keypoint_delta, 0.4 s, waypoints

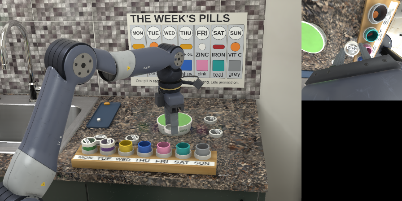R 40 583 1181, 1 100 1, 27 0 -96, 45. Base. Camera 1535, -2 39 92, 100 4 0

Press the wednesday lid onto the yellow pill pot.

R385488472501501495498501503 B500500500
